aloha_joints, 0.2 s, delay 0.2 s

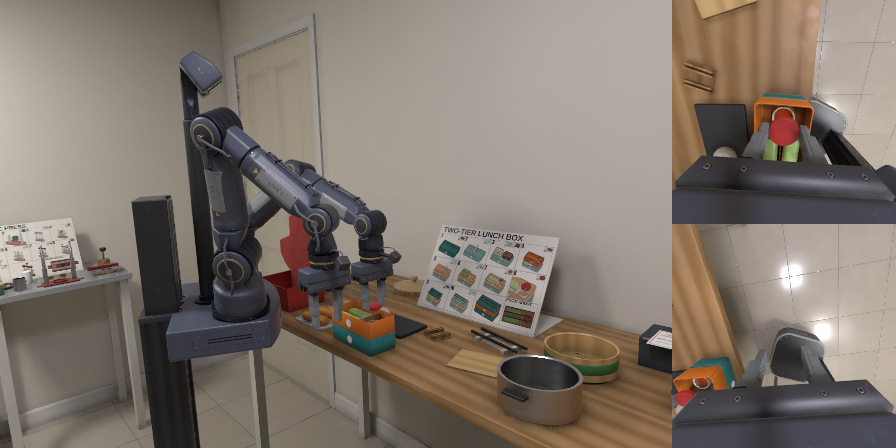R joints 20 -4 -22 123 -21 49 39, 245 -429 182, 0 0 -100, -93 -36 0, 48. L joints -51 71 1 59 -15 67 -10, 415 -239 133, 0 0 -100, -93 -36 0, 42. Torso joints 590. Base. Camera 51 -1419 559, 22 96 -16, 97 -23 -5
[-0.882, 1.238, 0.016, 1.025, -0.257, 1.164, -0.178, 0.38, 0.348, -0.066, -0.390, 2.140, -0.374, 0.855, 0.680, 0.44, 0.590, 0.000, 0.000, 0.000]

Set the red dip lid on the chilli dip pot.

[-0.873, 1.272, 0.013, 1.032, -0.262, 1.122, -0.177, 0.36, 0.348, -0.066, -0.389, 2.140, -0.374, 0.855, 0.680, 0.44, 0.590, 0.000, 0.000, 0.000]
